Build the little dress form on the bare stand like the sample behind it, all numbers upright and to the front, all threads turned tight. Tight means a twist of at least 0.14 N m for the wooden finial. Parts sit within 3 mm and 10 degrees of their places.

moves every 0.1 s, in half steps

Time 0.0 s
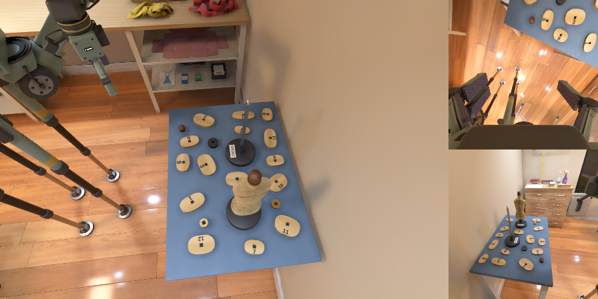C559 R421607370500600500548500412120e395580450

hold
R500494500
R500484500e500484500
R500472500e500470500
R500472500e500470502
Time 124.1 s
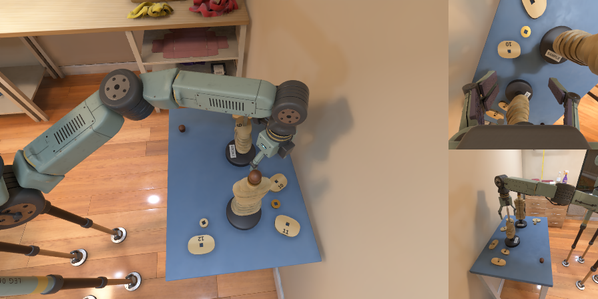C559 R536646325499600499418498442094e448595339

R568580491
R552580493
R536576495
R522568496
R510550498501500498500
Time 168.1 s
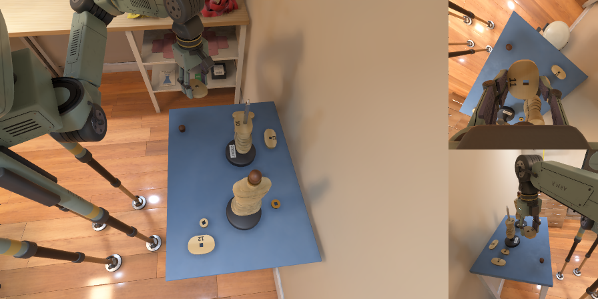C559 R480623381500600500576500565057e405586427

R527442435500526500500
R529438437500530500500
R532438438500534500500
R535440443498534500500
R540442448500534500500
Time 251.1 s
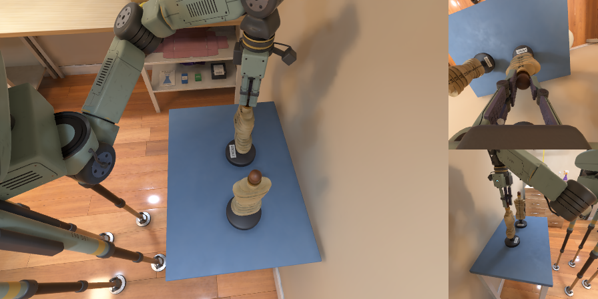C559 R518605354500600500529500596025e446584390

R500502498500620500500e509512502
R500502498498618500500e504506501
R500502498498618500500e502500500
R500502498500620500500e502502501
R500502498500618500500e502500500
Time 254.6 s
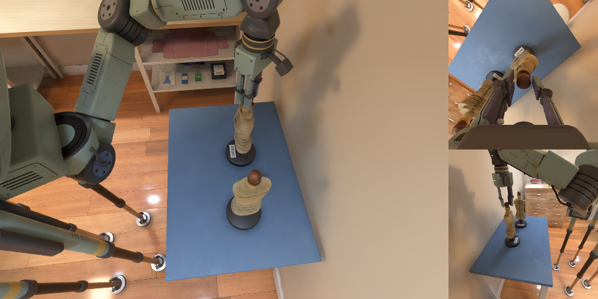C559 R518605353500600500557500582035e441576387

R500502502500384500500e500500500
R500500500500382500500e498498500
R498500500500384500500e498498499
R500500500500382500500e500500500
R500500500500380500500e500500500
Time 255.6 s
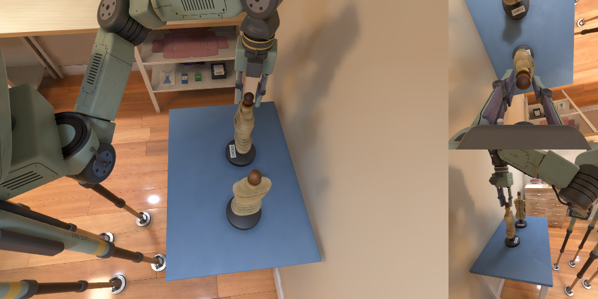C559 R518605353500600500400500503035e441576387

R500500500500398500500e497492497
R500500500500422500500e495490497
R500500500500448500485e498496499
R500500500500476500500
hold
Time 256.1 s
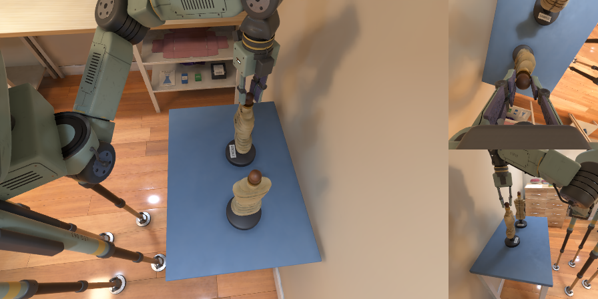C559 R518605353500600500411500454025e440575387

hold
hold
hold
R500500500500514500500
R500500500500536500500
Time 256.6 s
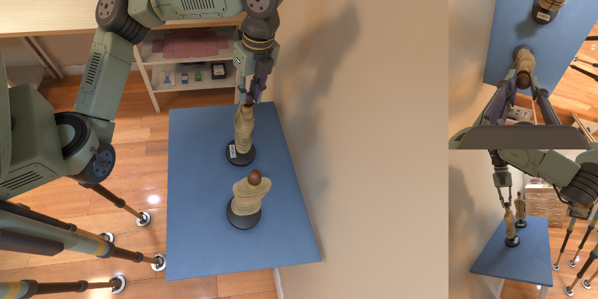C559 R518605353500600500408500460025e440575387

R500500500500564500500
R500500500500594500500
R500500500498612500500e529546515
R500500500498620500500e524538512
R500500500500620500500e512518505
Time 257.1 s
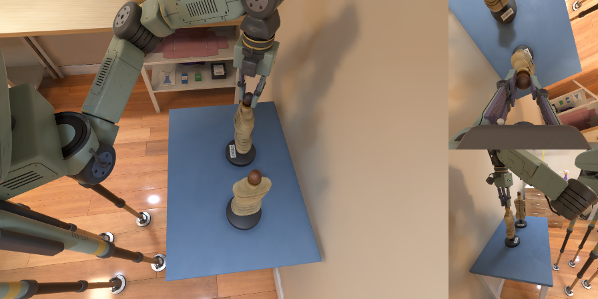C559 R518605354500600500413500548025e446583390

R500500500500618500500e500502502
R500500500500618500500e504506501
R500500500498620500500e509516504
R500500500498622500500e509512502
R500500500500620500500e504504501
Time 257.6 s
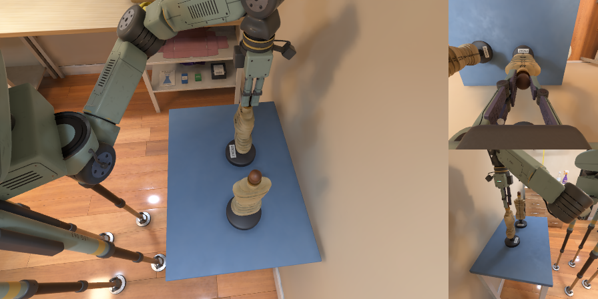C559 R518605354500600500501500600025e447586390

R500500500500618500500e500500500
R500500500500622500500e500500500
R500500498500622500500e500500500
R500500498498622500500e500500500
R500500498498620500500e500500500
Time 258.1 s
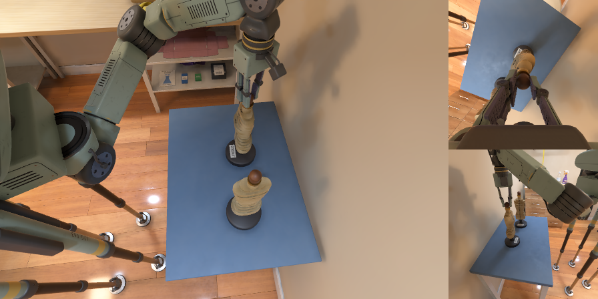C559 R518605354500600500589500545025e447586391

R500500498500622500500e502500500
R500500498500620500500e502500500
R500500498500620502500e502500500
R500500498500620502500e502500500
R500500498498620500500e500500500
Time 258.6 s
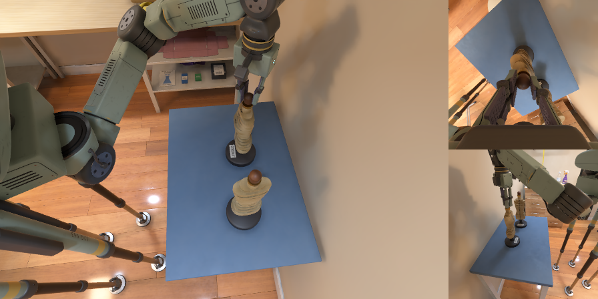C559 R518605353500600500582500443024e447586391

R500500498498622500500e500502500
R500500498500622500500e500502500
R500500498500608500500e500500500
R500500498500582500500e500500500
R500500498500552500500e500500500
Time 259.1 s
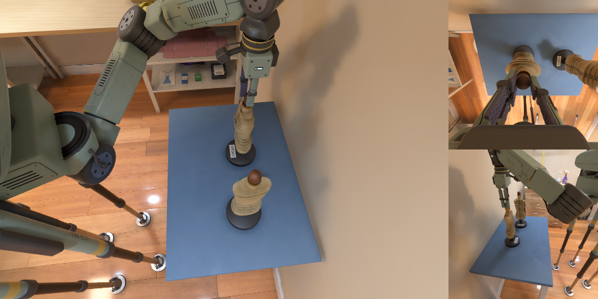C559 R518605353500600500510500400024e447586391

hold
hold
hold
R500500498500500502510
hold
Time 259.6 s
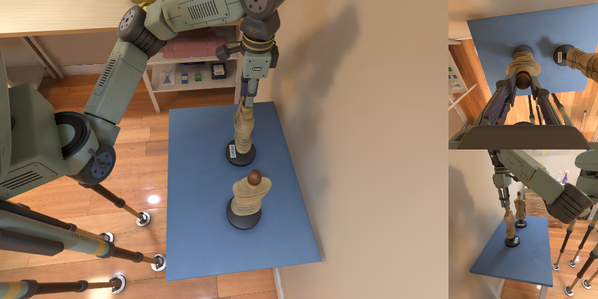C559 R518605353500600500499500400029e448586391

R500500500500500500500
hold
R500500502500488500500
R500500500500466500500
R500500500500434500500
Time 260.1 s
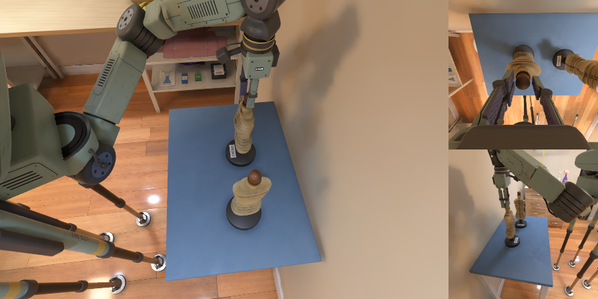C559 R518605353500600500516500401035e447585390

R500498500500404500500e475462490
R500498500500388500500
R500500500500380500500
R500500500500380498500e485478491
R500500502502378500500e491490496
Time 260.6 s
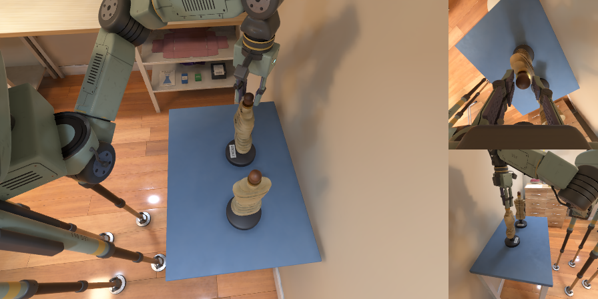C559 R518605353500600500587500451035e441576387

R500500500500378500500e498494499
R500500500500378500500e500502502
R500500500500382500500e503506503
R500500500502382500500e500502500
R500500500502380500500e500502500
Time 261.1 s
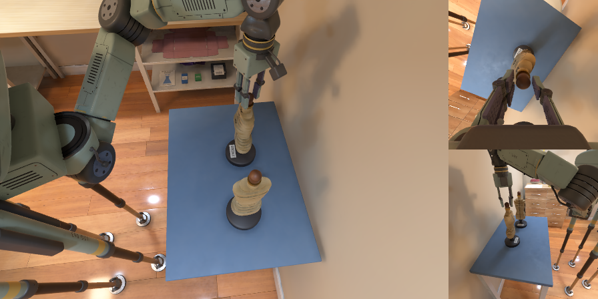C559 R518605353500600500577500564035e441576387

R500500500500380500500e498498499
R500500500500380500500e496496499
R500500500500380500500e500502502
R500500500500378500500e503506503
R500500500500382500500e500500500
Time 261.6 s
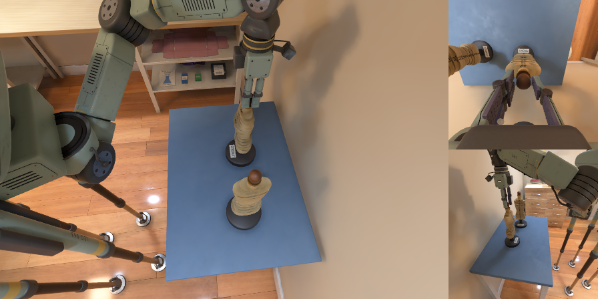C559 R518605353500600499479500598035e441576388

R500500500502378500500e500500500
R498500500502380500500e498498499
R500500500500380500500e498496499
R500500500500378500500e500500500
R500500500500380500500e502504501
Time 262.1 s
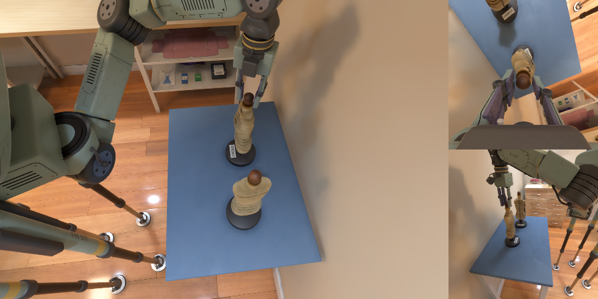C559 R518605353500600500404500527035e441576387

R500500500500382500500e500498498
R500500500500394500500e497494497
R500500498500418500500e502500500
R500500500500448500485
R500500500500476500500
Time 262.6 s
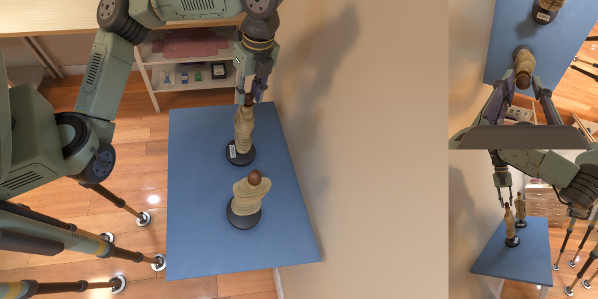C559 R518605353500600500411500455031e441575387

hold
hold
hold
hold
R500500500500512500500
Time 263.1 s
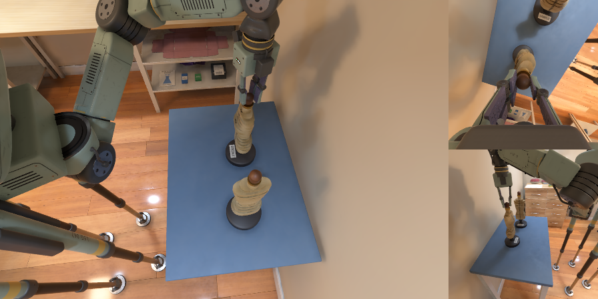C559 R518605353500600500411500455025e440575387

R500500500500534500500
R500502500500566500500e520530513
R500502500500596500500
R500502500500614500500
R500502500500620500500e518528508
